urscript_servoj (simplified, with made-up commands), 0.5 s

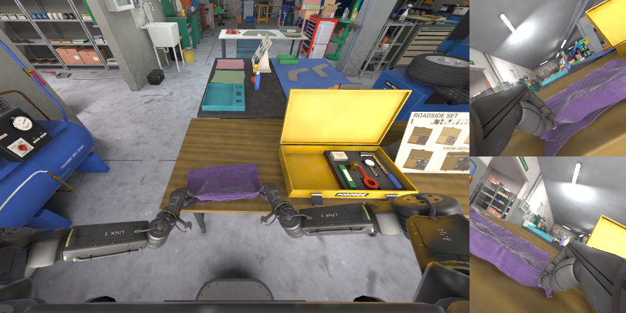R joints 58 47 -114 113 -38 -61 128, 475 -113 826, 50 29 -82, 84 6 53, 0, tips 13 31 106, 14 43 105, 4 42 107, -11 38 102, -24 40 92. L joints 42 60 -99 116 -45 -56 129, 454 181 825, 53 -27 -81, -84 -6 -53, 0, tips 11 -32 105, 16 -43 106, 2 -42 106, -11 -38 102, -24 -40 92. Torso joints 753. Base. Head 0 48. Camera 132 0 1422, 67 0 -74, 0 -100 0
right: servoj([1.0184, 0.8265, -1.9961, 1.9688, -0.6664, -1.0570, 2.2397])
right: rq_move(255)
right: set_thumb([0.013, 0.031, 0.106])
right: set_index([0.014, 0.043, 0.105])
right: set_middle([0.004, 0.042, 0.107])
right: set_ring([-0.011, 0.038, 0.102])
right: set_little([-0.024, 0.040, 0.092])
left: servoj([0.7349, 1.0390, -1.7204, 2.0275, -0.7923, -0.9851, 2.2542])
left: rq_move(255)
left: set_thumb([0.011, -0.032, 0.105])
left: set_index([0.016, -0.043, 0.106])
left: set_middle([0.002, -0.042, 0.106])
left: set_ring([-0.011, -0.038, 0.102])
left: set_little([-0.024, -0.040, 0.092])
set_torso([0.753])
set_base([0.000, 0.000, 0.0000])
set_head([-0.0011, 0.8300])

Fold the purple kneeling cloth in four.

right: servoj([1.0209, 0.8291, -1.9951, 1.9751, -0.6622, -1.0580, 2.2348])
right: rq_move(112)
right: set_thumb([0.013, 0.008, 0.104])
right: set_index([0.017, 0.070, 0.106])
right: set_middle([0.003, 0.073, 0.107])
right: set_ring([-0.012, 0.069, 0.103])
right: set_little([-0.024, 0.072, 0.093])
left: servoj([0.7366, 1.0426, -1.7196, 2.0335, -0.7883, -0.9850, 2.2505])
left: rq_move(118)
left: set_thumb([0.012, -0.008, 0.105])
left: set_index([0.018, -0.070, 0.105])
left: set_middle([0.004, -0.066, 0.105])
left: set_ring([-0.012, -0.071, 0.103])
left: set_little([-0.024, -0.071, 0.092])
